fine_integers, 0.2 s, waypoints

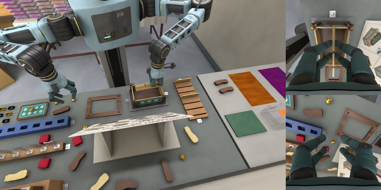R 313 -340 181, 0 0 -100, 0 100 0, 33, tips 19 -25 131, 19 25 131, -19 25 131, -19 -25 131. L 407 83 128, -1 0 -100, 95 -30 -1, 0, tips 18 7 130, 19 -7 130, -19 -7 131, -19 8 131. Base. Camera 786 -194 691, -50 27 -82, 47 88 -1
31340,-34028,18091,-57,31399,16,3333,1857,-2456,13092,1857,2497,13105,-1857,2453,13127,-1857,-2456,13091,40684,8340,12830,-25266,-18552,75,0,1831,731,12978,1857,-673,13044,-1857,-662,13075,-1857,751,13058,0,0,0

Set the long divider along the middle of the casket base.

31342,-34014,18090,-58,31398,28,3310,1857,-2487,13118,1857,2549,13062,-1857,2379,13064,-1857,-2424,13093,39834,7302,11132,-25332,-18591,305,6,1832,-1779,11378,1857,3063,9899,-1857,3195,9764,-1857,-3042,9963,-5,4,6
